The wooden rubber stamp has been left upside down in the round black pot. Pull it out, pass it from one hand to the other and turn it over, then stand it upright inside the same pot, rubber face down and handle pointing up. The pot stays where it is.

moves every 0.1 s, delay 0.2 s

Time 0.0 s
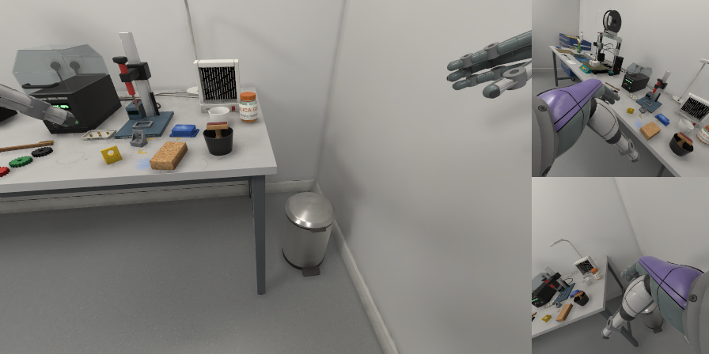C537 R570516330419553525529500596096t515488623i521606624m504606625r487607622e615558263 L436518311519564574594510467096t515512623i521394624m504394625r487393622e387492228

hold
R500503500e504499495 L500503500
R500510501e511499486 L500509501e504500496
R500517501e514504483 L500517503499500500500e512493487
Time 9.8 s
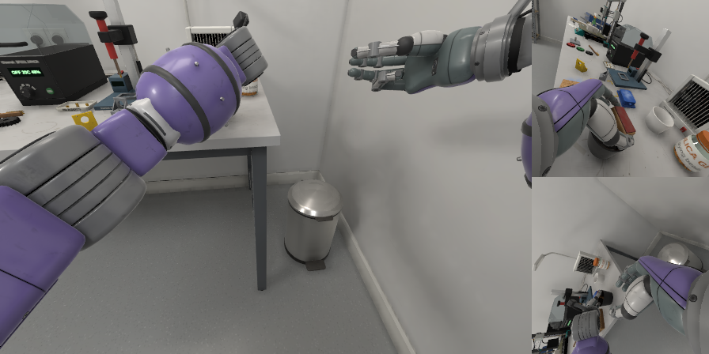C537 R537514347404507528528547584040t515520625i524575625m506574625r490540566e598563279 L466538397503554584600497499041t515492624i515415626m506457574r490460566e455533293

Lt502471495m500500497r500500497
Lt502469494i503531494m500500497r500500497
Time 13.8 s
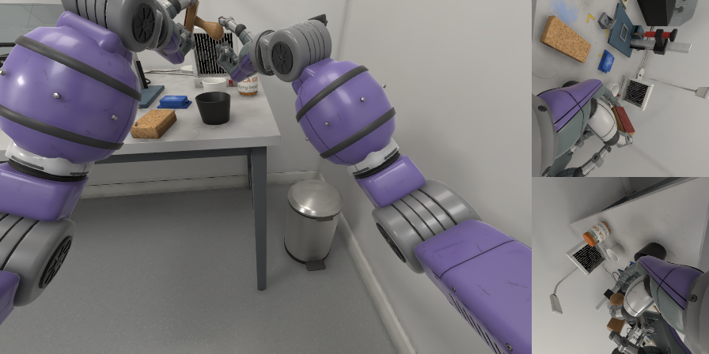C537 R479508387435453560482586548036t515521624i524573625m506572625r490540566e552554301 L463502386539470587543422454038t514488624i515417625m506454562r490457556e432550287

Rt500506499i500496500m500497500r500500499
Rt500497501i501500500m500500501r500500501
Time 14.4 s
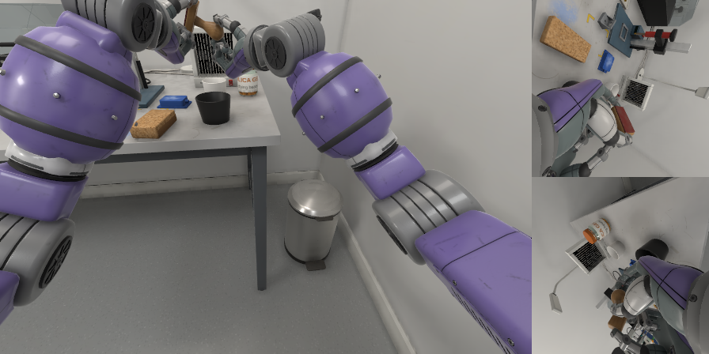C537 R477507388435453560482586548030t515524625i524569626m506570626r490540566e552551302 L463502386539470587543422454038t514488624i515417626m506454562r490457556e432550287

Rt500507498i500497499m500497498
Rt501519495i499493497m500493496r500500498
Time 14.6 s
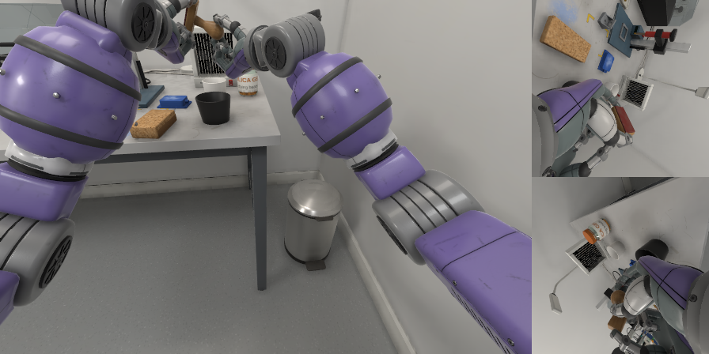C537 R477507388435453560482586548028t515523625i524566626m506567626r490540566e552551302 L463502386539469587542422454038t514488625i515417625m506454562r490457556e432550287

Rt503529491i498488496m499488495r500500497
Rt503529490i498486495m499486494
Rr500500497 Lt503469494
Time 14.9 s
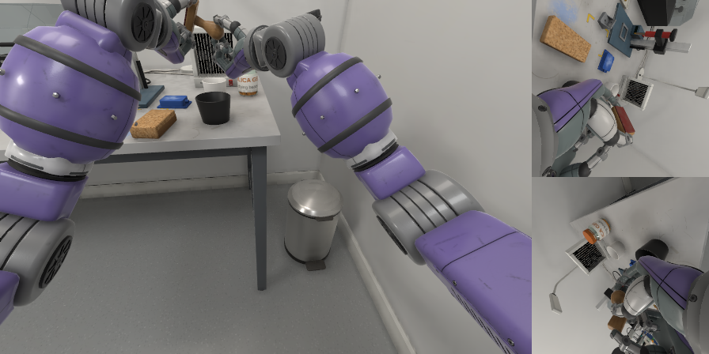C537 R477507388435453560482586548025t515526624i524565625m506566625r490540566e552551302 L463502386539469587542422454038t514488625i515417625m506454562r490457556e432550287

Ri498485495m500485494r500500497
hold
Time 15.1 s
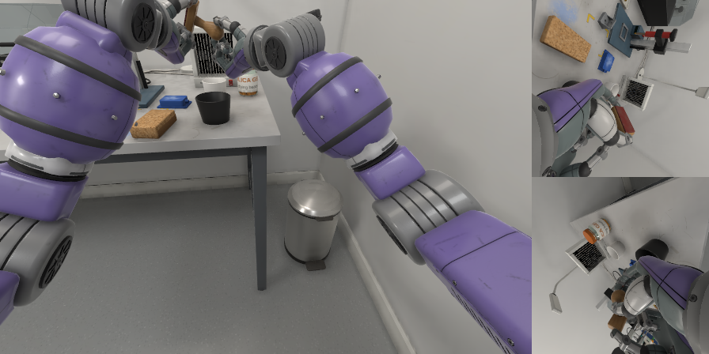C537 R477507388435453560482586548023t515528624i524565625m506566625r490540563e552551302 L463502386539470587542422454038t514488624i515417626m506454562r490457556e432550287

Rr500500497
hold
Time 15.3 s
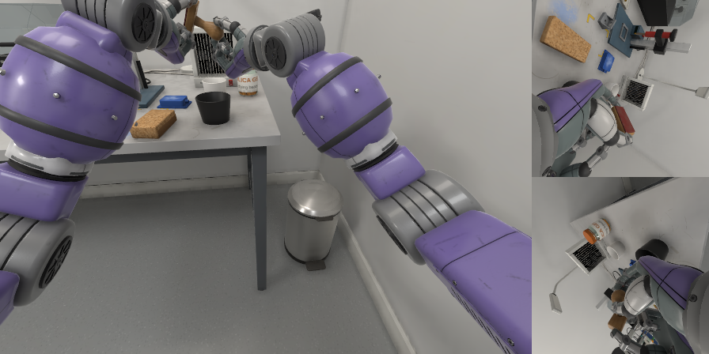C537 R477507388435453560482586548023t515528624i525564625m506566625r490540561e552551302 L463502386539470587543422454038t514488624i515417626m506454562r490457556e432550287

Rr500501497 Lt503477496i503524496
Lt501492500i501508500
L499500500t500501500i500499500
Rr500501499 L498499499t500501500i499499500
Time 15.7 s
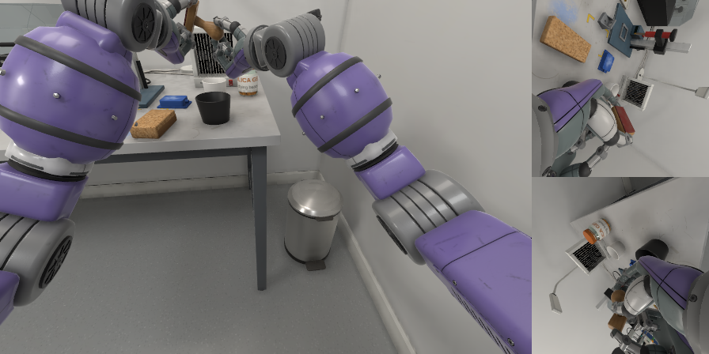C537 R477507388435453560482586548022t515528624i525564625m506566625r490541558e552551302 L463502386539470587543422454038t514489624i515417626m506454562r490457556e432550287

Lt500501500i499498500e505503500
L498500499t500502500i500498500
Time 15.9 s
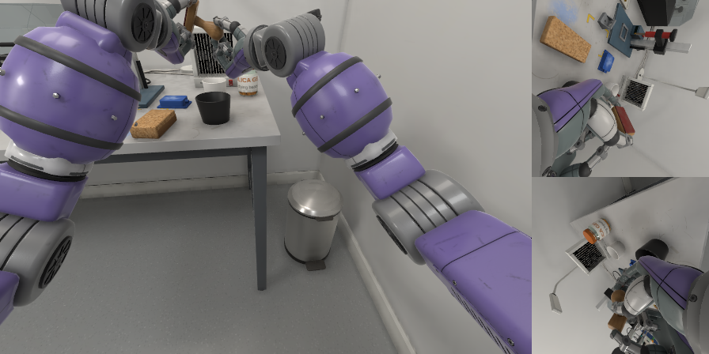C537 R477507388435453560482586548022t515528624i525564625m506566625r490541557e552551302 L463502386539470587542422454041t514490625i515415626m506454562r490457556e432550287

Rt504527490r500501499 L497500497t500506500i500495500m500501502r500501502e504505500
L485498490500500502500t501511500i501490500m500502506r500501505e496507497
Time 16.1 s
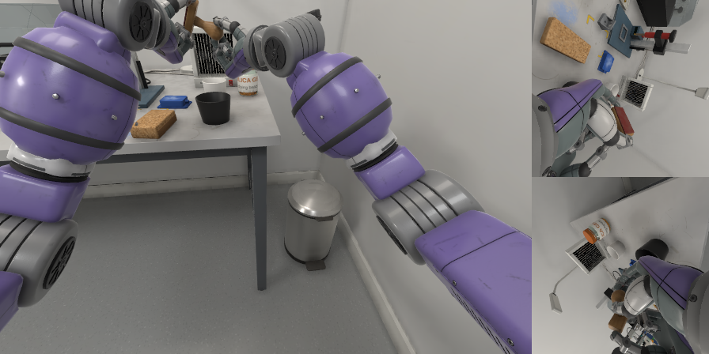C537 R477507388435453560482586548022t515528624i525564625m506566625r490542557e552551302 L463502385539470587542422454042t514491625i514414626m506454562r490457556e433551287

R501500501 L475495483499501505500m500502507r500501505e493509495
R504503502501500498500e509497501 L475495484498503510500m500501507r500501505e494506496
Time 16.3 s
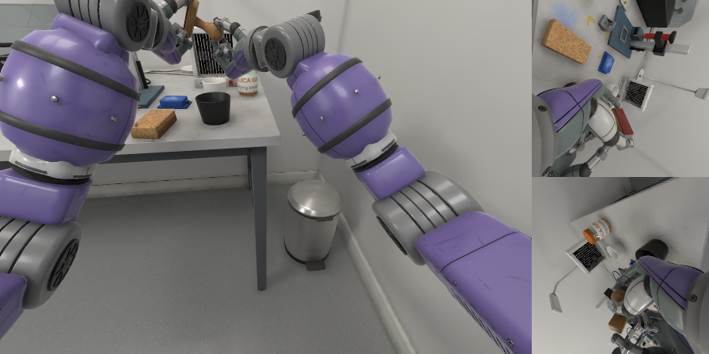C537 R477508388435453560482586548022t515528624i525564625m506566625r490542556e552551302 L462502384539470587543422454047t514495625i514411626m506455564r490457557e433551287

R508507504502499496500e516494501 L485497490498504515500m500500506r500501505e493499498
R507507505504498491500e515490502 L489497493497505518500r500501504
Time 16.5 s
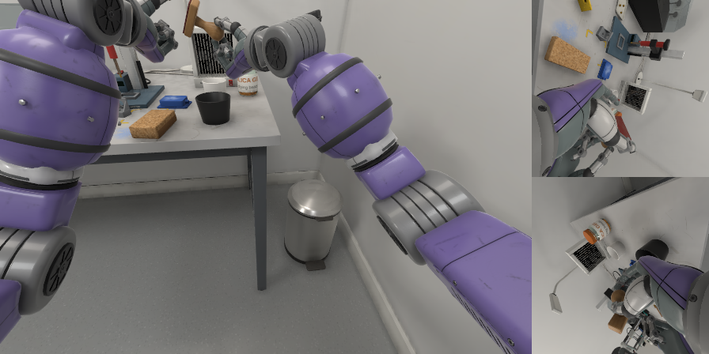C537 R478508388435453560482586548022t515528624i525564625m506566625r490543556e552551302 L455500380541473587546424454056t515502625i515405626m506457569r490458560e432553286

R501503504506497486500 L488496492497505518500r500501503
R496501503507497483500 L488497492497505517500m500500501
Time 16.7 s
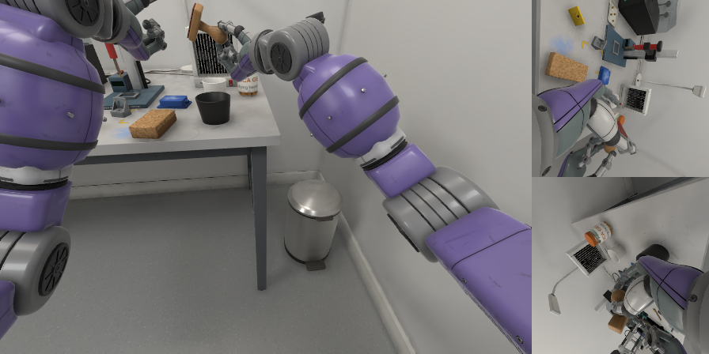C537 R479510389432455558486586550022t515528624i525564625m506566625r490543556e555550302 L453500378548480586554430454057t515503625i515404626m506457572r490459563e430554285

R497501504507497483500 L489497492497505518500
R497500503507497483500 L489497492497505518500
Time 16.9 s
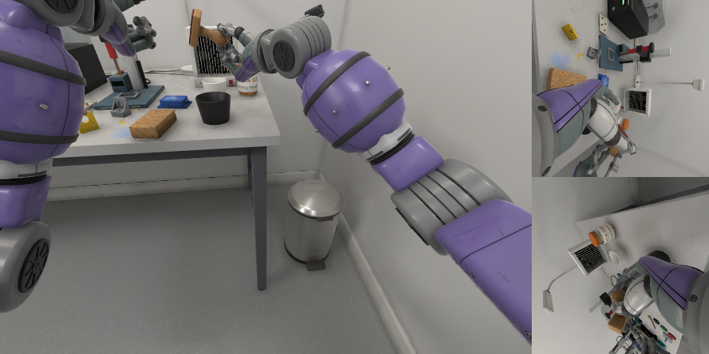C537 R479510389426460554494584554022t515528624i525564625m506566625r490543556e557547302 L450500377553489584561436453058t515503625i515404626m506457574r490459565e426551285

R496499503507497483500 L489497491497505518500
R496499503507497483500 L489497491497505518500
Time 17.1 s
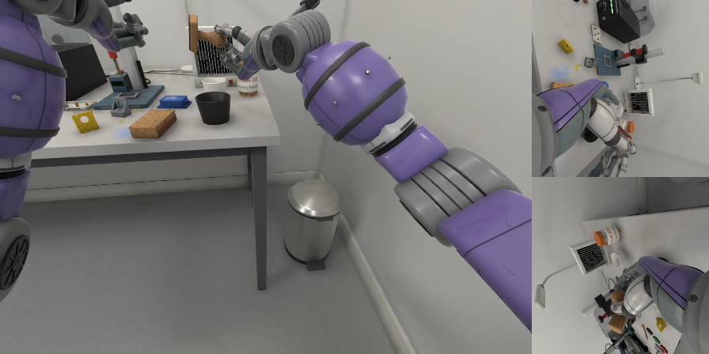C537 R478511390420467551504581558022t515528624i525564625m506566625r490543556e558544303 L448500375557498582567444452058t515503625i515404626m506457574r490460565e423549284

R495499502508496483500 L490497492497506518500
R495499502507496483500 L490497492496506518500
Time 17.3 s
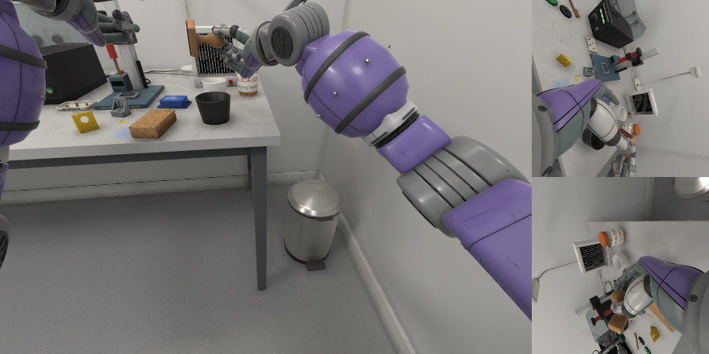C537 R477511391415475547513577563022t515528624i525564625m506566625r490543556e558540304 L446499373559508580573452451058t515503625i515404626m506457574r490460565e419546283

R496499502507497484500 L490498491497505517500
R496498502507497484500 L490498491497505517500
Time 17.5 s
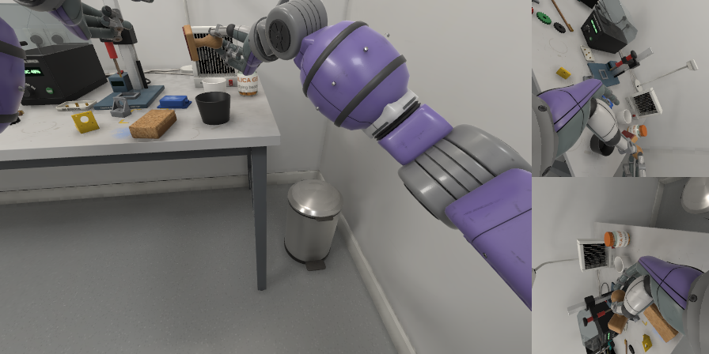C537 R476511391411484543520571568022t515528624i525564625m506566625r490543556e557537304 L444499371561518577576461448058t515503625i515404626m506457574r490460565e416543282

R495499502507497483500 L491498491497505518500
R495499502507497483500 L491497491497505518500e487485493
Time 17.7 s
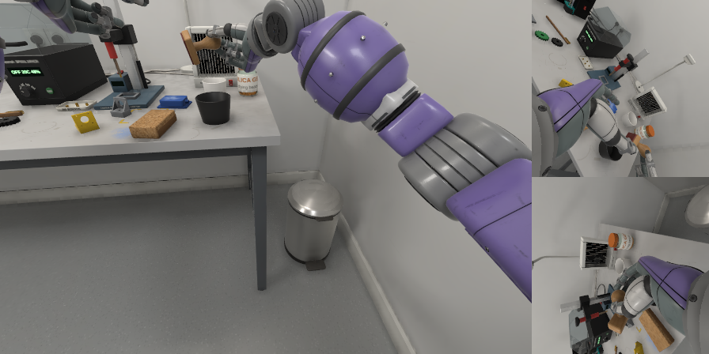C537 R475511391409493541527564572022t515528624i525564625m506566625r490543556e556534304 L442499369561528574579470446058t515503625i515404626m506457574r490460565e414541281

R495500502507497484500 L491498491497505518500
R495500502507497484500 L490498490497505517500
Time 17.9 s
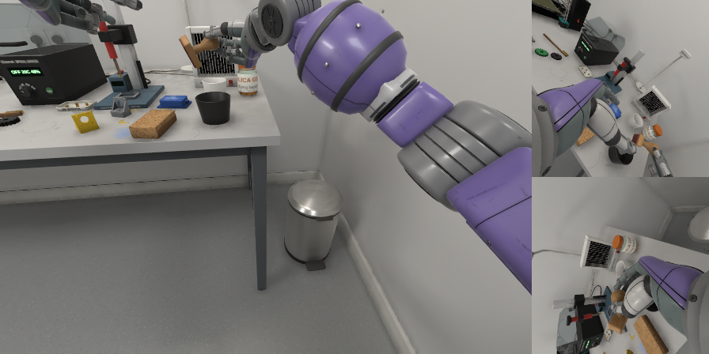C537 R473511392408502538533556576022t515528624i525564625m506566625r490543556e555531305 L440499367559538571580480444058t515503625i515404626m506457574r490460565e411538280

R496501502507497483500 L490498491497504515500
R496501501507497483500 L494499494498503510500
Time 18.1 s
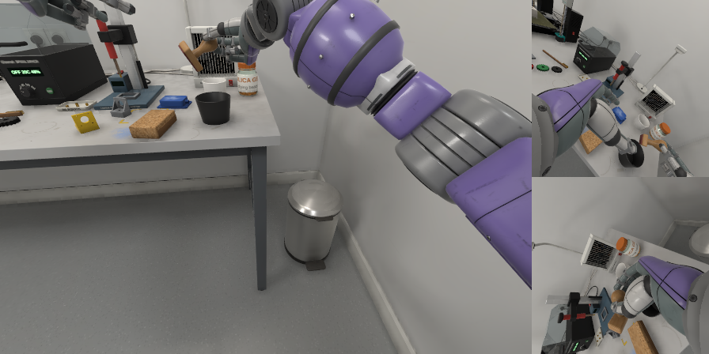C537 R472512392408512536537548580022t515528624i525564625m506566625r490543556e553528305 L437499365556547568580489441058t515503625i515404626m506457574r490460565e409535278

R496501501508497484500
R496502502508497483500 L500500500
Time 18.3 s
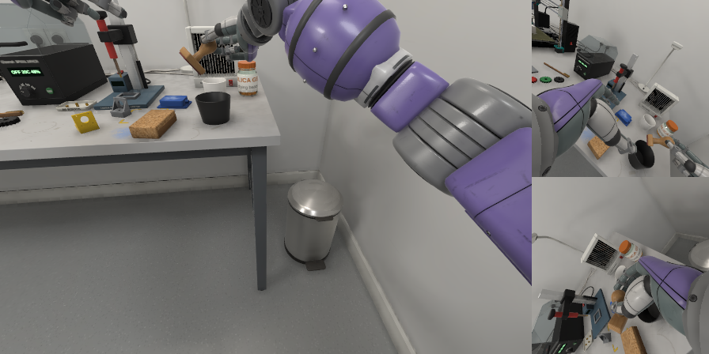C537 R471512392409522535541538583022t515528624i525564625m506566625r490543556e552525305 L435499363553554566579497439058t515503625i515404626m506457574r490460565e407533277

R496502501507497483500
R496502500507497484500
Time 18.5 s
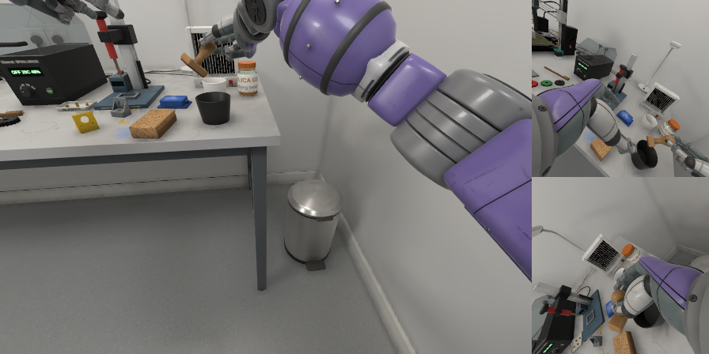C537 R471513393411531535543527586022t515528624i525564625m506566625r490543556e550523304 L435499362552555565579498438058t515503625i515404626m506457574r490460565e406533276

R496502501507497484500
R497503501507497483500
